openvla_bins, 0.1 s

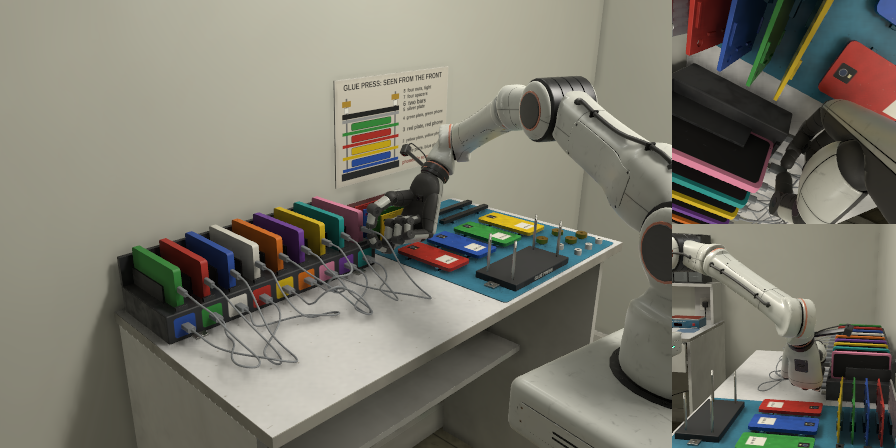R 68 17 1368, -82 32 -48, 15 93 34, 0, tips 24 53 154, 26 81 156, 9 64 89, -14 60 80, -31 59 72. Base. Camera 572, -2 -94 -34

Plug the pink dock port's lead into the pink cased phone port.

127 128 128 129 133 130 0 129 130 127 128 126 127 128 128 128 128 128 128 128 128 128 128 128 128
